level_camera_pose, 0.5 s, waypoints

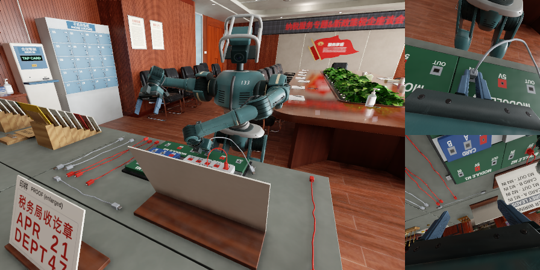R -266 245 881, -18 77 -61, 88 -14 -45, 110. L 16 451 884, 33 69 64, 89 0 -46, 15. Base. Camera 512, 0 38 92, 100 1 0
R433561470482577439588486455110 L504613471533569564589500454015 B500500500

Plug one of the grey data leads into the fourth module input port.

L504616471533569564589500454000
